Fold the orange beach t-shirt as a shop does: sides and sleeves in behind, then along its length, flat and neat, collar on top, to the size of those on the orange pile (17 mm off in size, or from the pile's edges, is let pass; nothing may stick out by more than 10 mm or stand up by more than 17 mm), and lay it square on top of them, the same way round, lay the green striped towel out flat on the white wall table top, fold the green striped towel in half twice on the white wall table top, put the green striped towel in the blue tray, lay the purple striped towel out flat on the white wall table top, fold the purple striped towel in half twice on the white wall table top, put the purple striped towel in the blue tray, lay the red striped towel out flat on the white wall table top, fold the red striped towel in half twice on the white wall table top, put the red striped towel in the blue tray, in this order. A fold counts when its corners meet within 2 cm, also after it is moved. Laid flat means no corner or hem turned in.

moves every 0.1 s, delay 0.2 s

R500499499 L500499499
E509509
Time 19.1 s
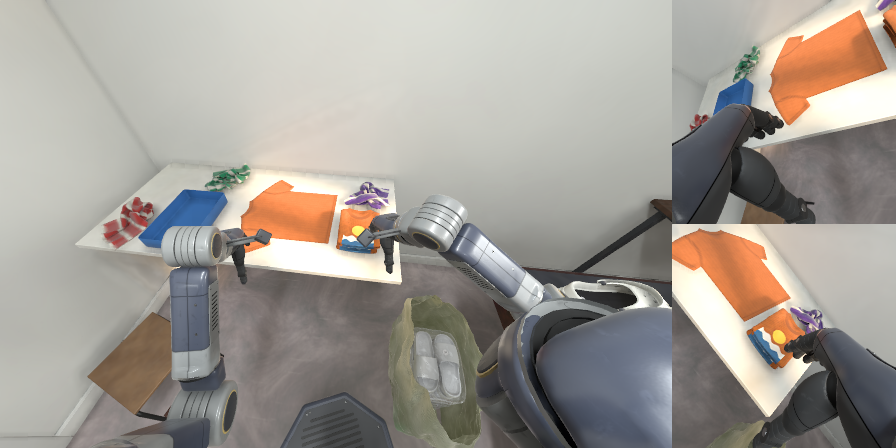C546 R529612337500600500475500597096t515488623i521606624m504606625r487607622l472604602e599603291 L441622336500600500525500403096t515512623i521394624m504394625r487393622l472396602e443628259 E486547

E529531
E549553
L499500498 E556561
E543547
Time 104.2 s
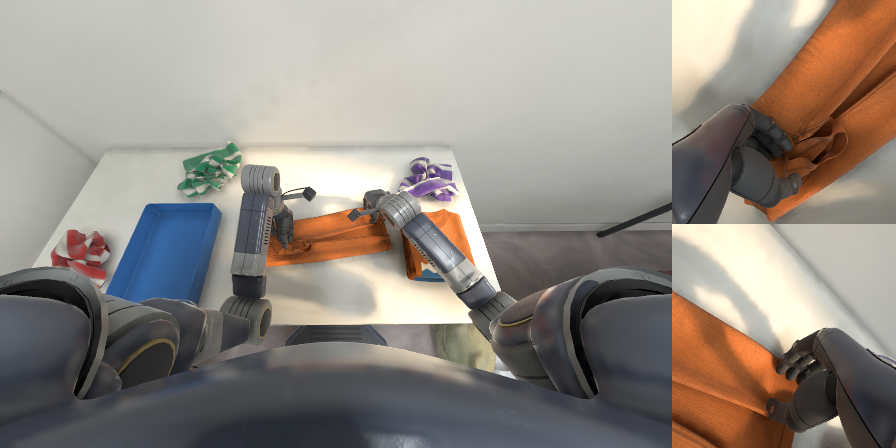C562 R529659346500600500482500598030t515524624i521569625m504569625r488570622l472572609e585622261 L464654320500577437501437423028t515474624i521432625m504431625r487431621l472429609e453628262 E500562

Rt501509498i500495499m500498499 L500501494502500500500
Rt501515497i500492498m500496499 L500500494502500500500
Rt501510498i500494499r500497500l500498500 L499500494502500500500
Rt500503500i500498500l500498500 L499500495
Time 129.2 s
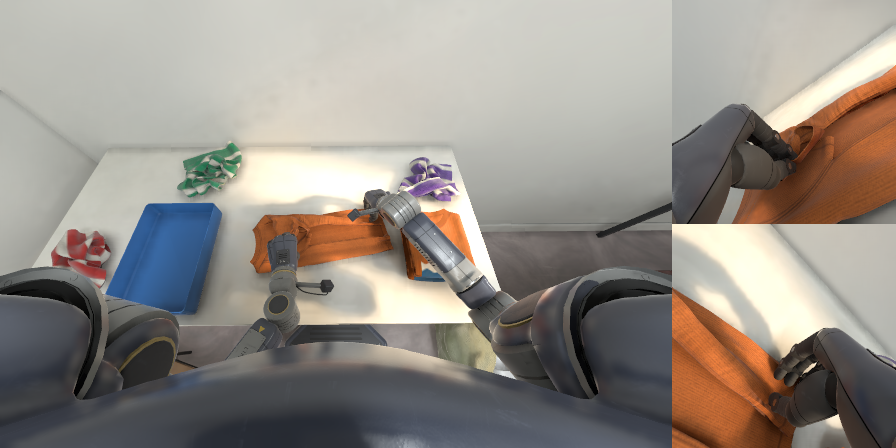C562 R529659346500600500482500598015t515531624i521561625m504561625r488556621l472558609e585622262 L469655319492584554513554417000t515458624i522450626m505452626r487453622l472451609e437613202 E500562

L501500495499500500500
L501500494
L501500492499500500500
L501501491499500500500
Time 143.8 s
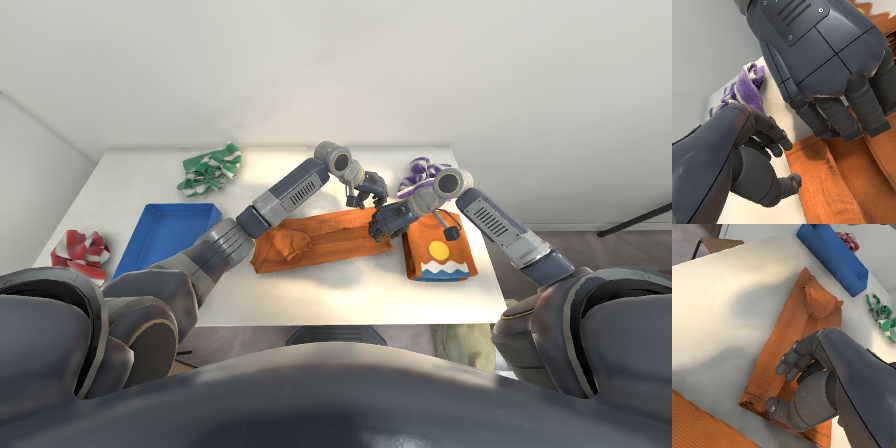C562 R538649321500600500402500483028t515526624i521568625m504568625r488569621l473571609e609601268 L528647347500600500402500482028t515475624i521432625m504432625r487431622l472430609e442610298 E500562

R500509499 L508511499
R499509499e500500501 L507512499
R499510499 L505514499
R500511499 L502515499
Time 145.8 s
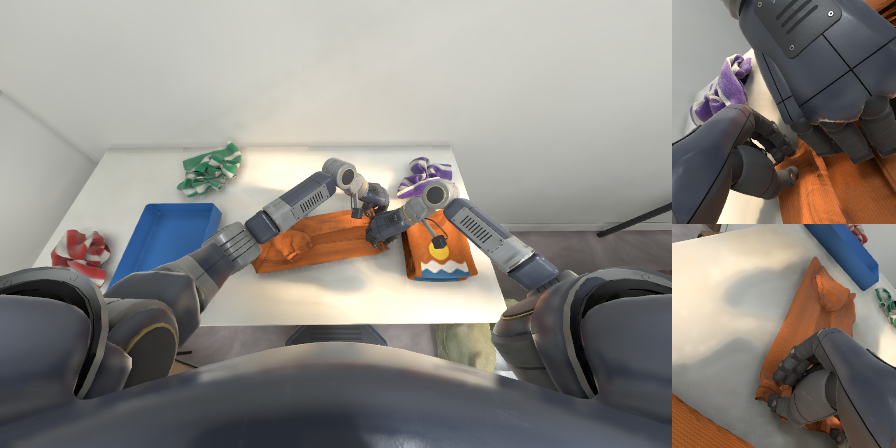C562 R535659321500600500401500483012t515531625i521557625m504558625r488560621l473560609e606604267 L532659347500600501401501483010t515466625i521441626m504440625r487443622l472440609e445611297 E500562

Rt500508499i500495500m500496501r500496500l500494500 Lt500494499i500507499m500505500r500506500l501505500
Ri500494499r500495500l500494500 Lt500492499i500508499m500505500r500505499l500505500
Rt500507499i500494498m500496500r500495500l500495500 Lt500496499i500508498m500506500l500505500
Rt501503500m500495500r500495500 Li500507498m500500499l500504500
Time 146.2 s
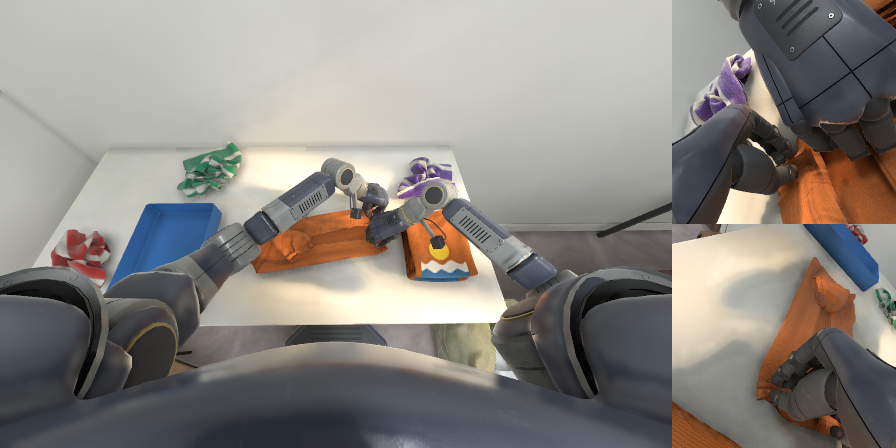C562 R535659321500600500401500483002t515536625i521552626m504553625r488555621l472553610e606605268 L531659347500600501401501483005t515464625i521445626m504444626r487451622l473446609e445612297 E500562

R500503500t501504499i500498499m500499500r500495500 Lt502480493i499511496m500505497
Rt502519494i499492497m500496498r500496500 Lt504466486i498517493m501509496
Rt504533486i498485494m501493496 Lt506457478i497523489m501512495
Rt506541478i497479490m501490494
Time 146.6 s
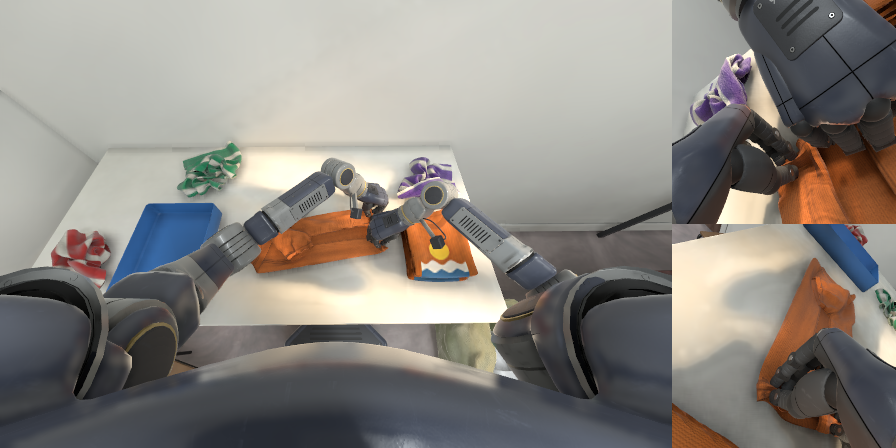C562 R535659321500600500402500483000t515536626i521550625m504551626r488549622l472549610e606605268 L531659347500600501401500483002t515463625i522447626m504445625r487452621l472451609e445612297 E500562

Rt506540478
Rt506540478i498478489m500490495 Lt505459478
Li497525488
hold
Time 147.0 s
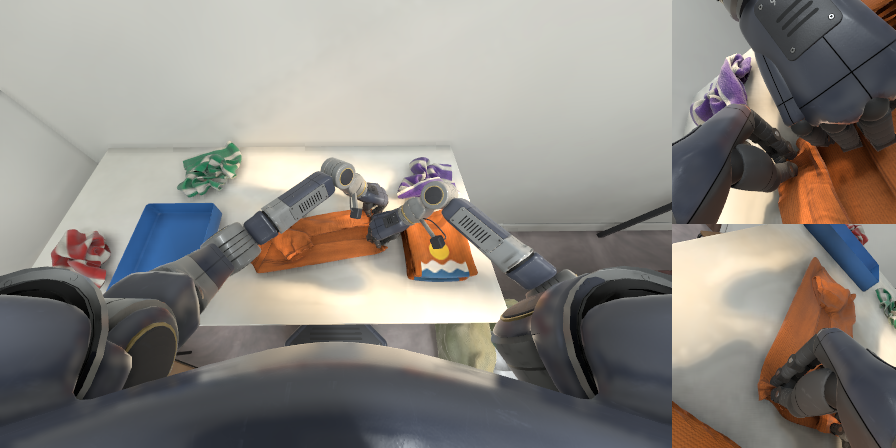C562 R535659321500600500401500483000t514538625i521550626m504551625r488547622l472549610e606605268 L531659347500600500401500483001t515462625i522446627m504446626r487452621l472451609e445612297 E500562

Rt506540479
hold
Rm503490495
hold
hold
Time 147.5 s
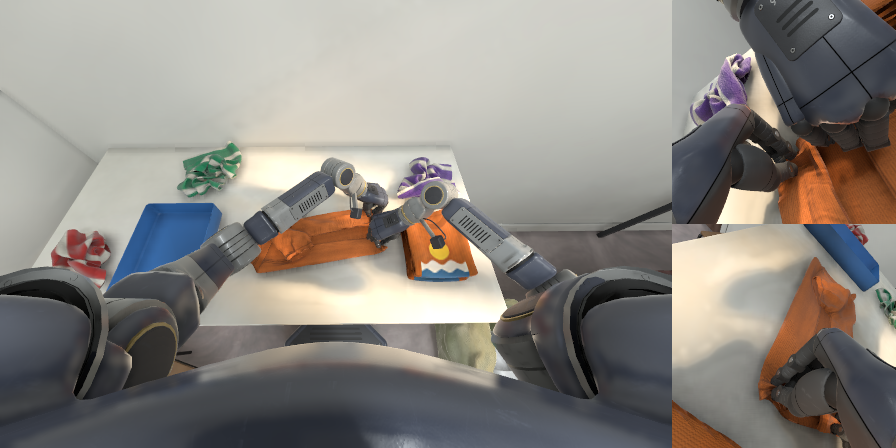C562 R535659321500600500402500483000t514539625i521551626m502550625r488547622l472549610e606605268 L531659347500600500401500483001t515462625i521446627m504446626r487452621l472451609e445612297 E500562

R499499499 L498500499
R498496499 L497496499
R497492499 L496492499
R496487498 L495487499m500512494
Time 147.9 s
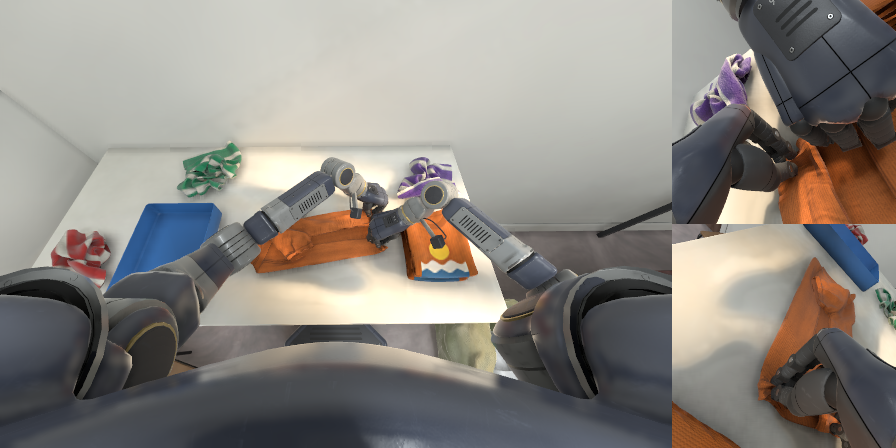C562 R535659320500600500401500483000t514539625i521551626m505551625r488547622l472549610e606604268 L531659347500600500401500483001t515461625i521446627m504445626r487452621l472451609e445612296 E500562

R496484498 L495484498
R495483498 L495483498
R495484498 L496484498
R496486498 L496486499
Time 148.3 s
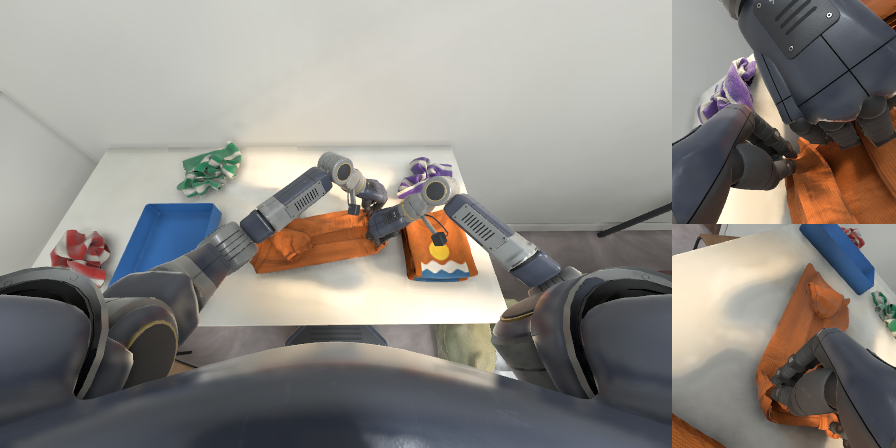C562 R533653320500600500401500483000t514539625i521551626m505551625r488547622l472549610e607603269 L529653346500600500401500483000t514458624i522446627m503447625r487453621l472451609e443611296 E500562

R497490499 L497489499
R497492499e502495504 L498493499
Re502496503 L499496499
hold
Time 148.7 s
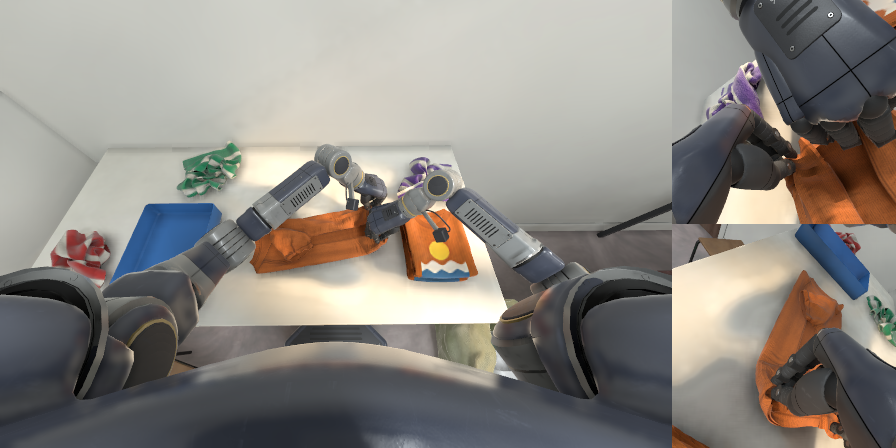C562 R532648320500600500401500483000t514539625i521551626m505551625r488547622l472549610e607602270 L528648346500600500401500483000t514458624i522446627m503447625r487453621l472451609e442611297 E500562

hold
hold
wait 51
R497496499 L497496498500500499500
R494492498501500498500 L494492498500500498500
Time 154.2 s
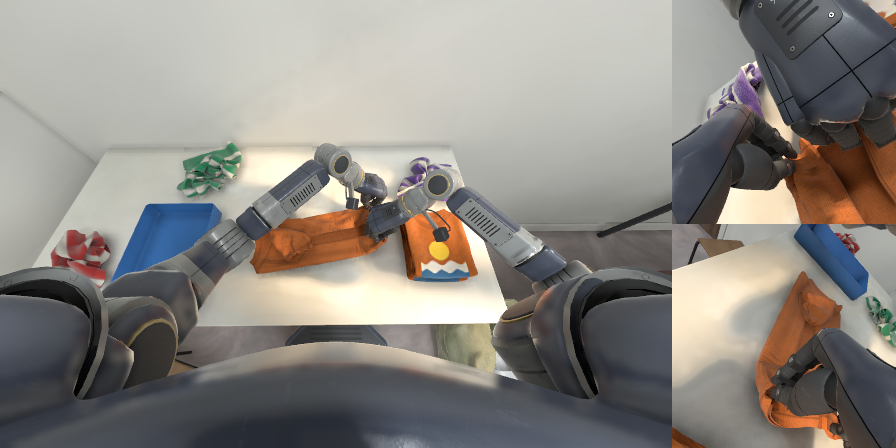C562 R532648320500600500401500483000t514539625i521551626m505551625r488547622l472549610e608601271 L528647346500600500401500483000t514457624i522446627m503447625r487453621l472451609e442610297 E500562

R490488497501500497500 L490488497501500497500e490501497
R487486497501500496500 L487486497501500496500
R485484497501500496500 L485485496500500496500
R483484496501500496500 L483484496500500496500
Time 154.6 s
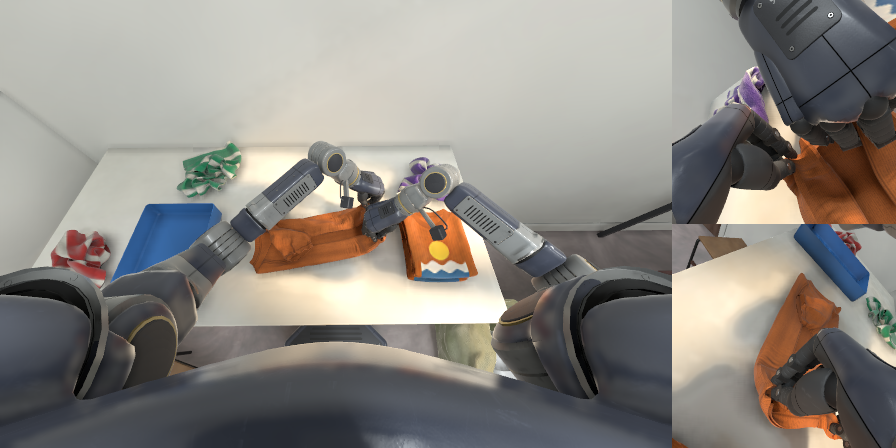C562 R529644319503600501402503483000t514539625i521551626m505551625r488547622l472549610e607600273 L525644346503600501402503483000t514457624i522446627m503447625r487453621l472451609e440611296 E500562

R482484496500500497500 L482484496501500497500
R482485496500500498500i497477488 L482485496500500498500
R481486496501500498500 L481486496500500498500
R480487496501500498500 L480486496500500498500
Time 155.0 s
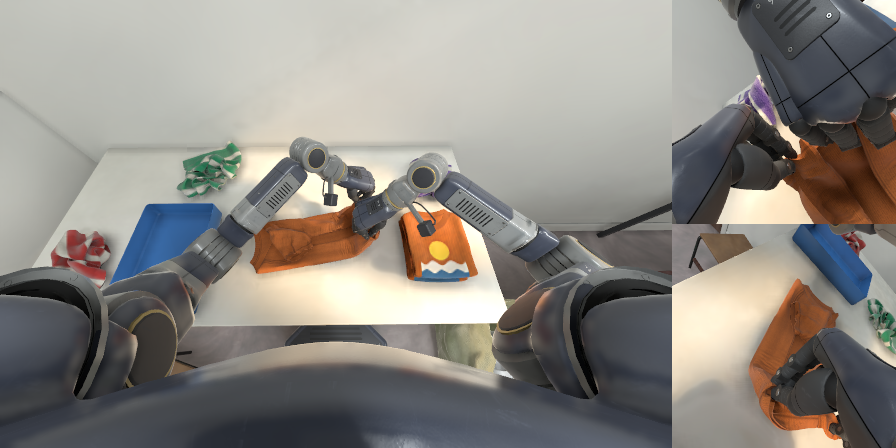C562 R522637318509600501402509483000t514539625i521551626m505551625r488547622l472549610e605597281 L518637344509600502402509483000t514457624i522446627m503447625r487453621l472451609e435613293 E500562

R480487495e490491521 L479487496500500498500
R479489495500500499500e489491521 L479489496
R478490495500500498500e485494521 L479490495500500499500
R478491496e483495520 L479491495501500498500
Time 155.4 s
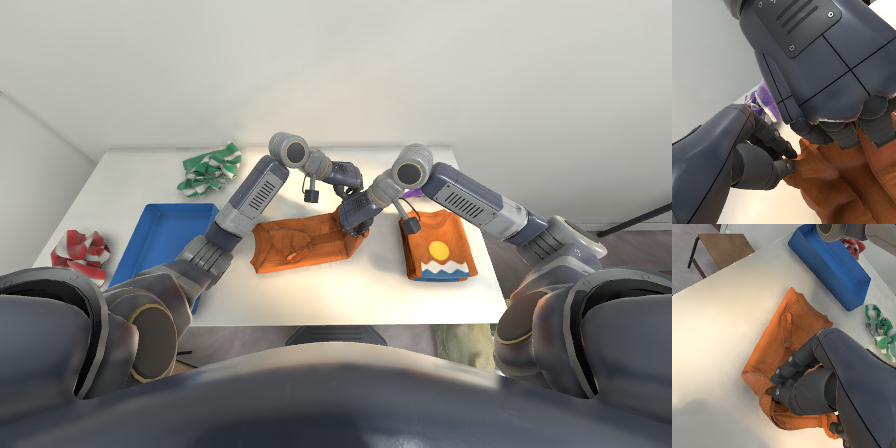C562 R514632316511599502402511483000t515540625i522551626m505551625r488547622l472549610e602594290 L510631343512599502402512483000t514457624i522446627m503447625r487453621l472451609e431614289 E500562

R478492495501500499500 L478492495
R478493495501500498500 L478493495500500499500
R478494495 L477494496500500498500
R477495496500500499500 L477495495
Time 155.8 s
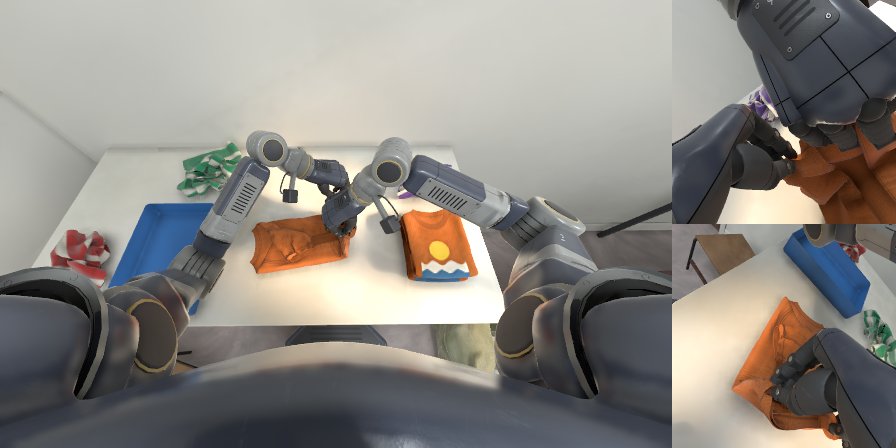C562 R504628315514599503402514483000t515540625i522551626m505551625r488547622l472549610e595591299 L500628341514599503403514483000t514457624i522446627m503447625r487453621l472451609e427616285 E500562

R477496496501500499500 L478496495500500499500
R478497495501500498500 L478497495500500498500e491501491
R477498494 L477498495e491501490
R477499495500500499500 L477499495500500499500
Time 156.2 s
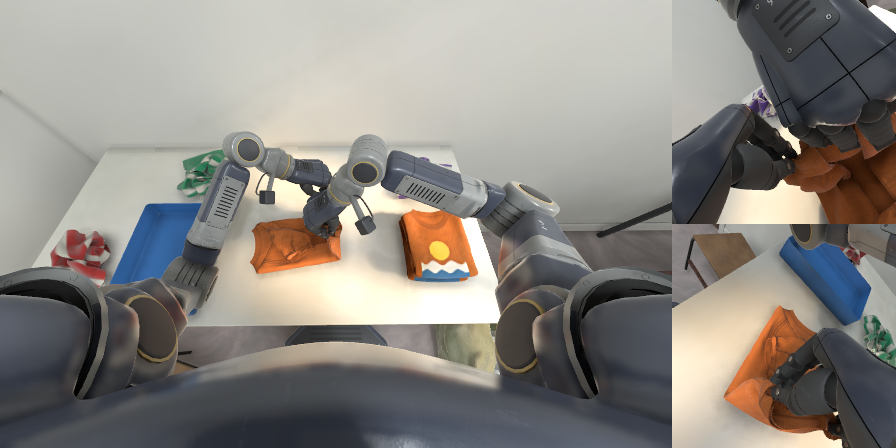C562 R495626313517599503403517483000t515540625i522551626m505551625r488547622l472549610e586589306 L491626340517599503403517483000t514457624i522446627m503447625r487453621l472451609e424618280 E500562

R479500496501500499500 L479500495500501499500
R482500496501500499500 L482500496500500499500
R486500496500500499500 L486500497500500499500
R491500497500500499500e490495506 L490500497
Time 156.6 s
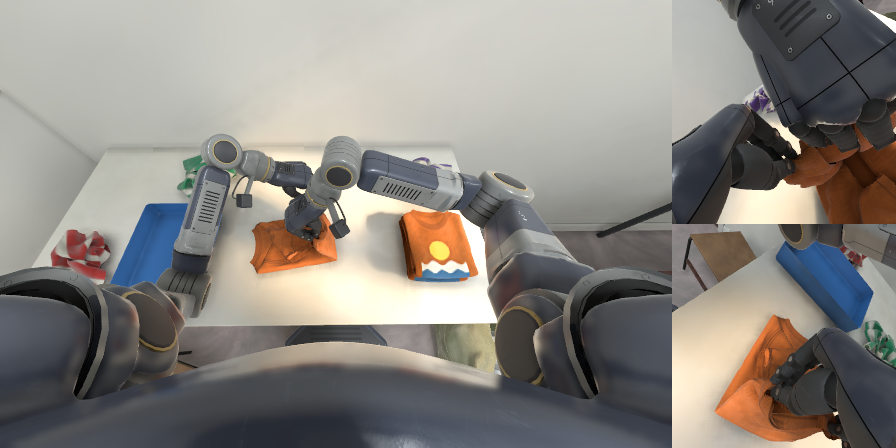C562 R485626312519598504403519483000t515540625i522551626m505551625r488547622l472549610e576588311 L481626338519598503403519483000t514457624i522446627m503447625r487453621l472451609e422619275 E500562

R496500498 L495500498
L499499499500500500500
L501499499
hold
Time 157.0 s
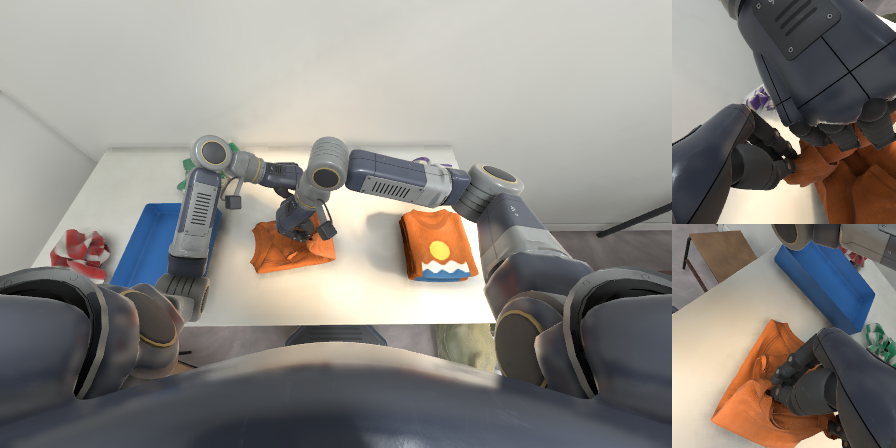C562 R482626311520598504404520483000t515540625i522551626m505551625r488547622l472549610e572586314 L477626337520598503404520483000t514457624i522446627m503447625r487453621l472451609e421620272 E500562

hold
hold
L501500499
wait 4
R501499499
hold
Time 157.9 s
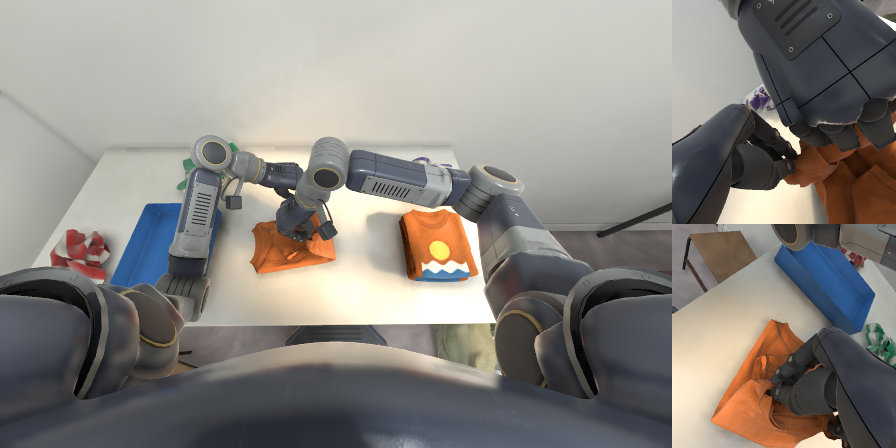C562 R482626311520598504404520483000t515540625i522551626m505551625r488547622l472549610e572586314 L478626337520598503404520483000t514457624i522446627m503447625r487453621l472451609e421620272 E500562

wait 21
R497500498 L497500498
R492501497500500499500 L493501498501500499500
R487502496 L487501498
R484503495501500499500 L483502497500500499500
R482504494501500498500 L481504497500500498500
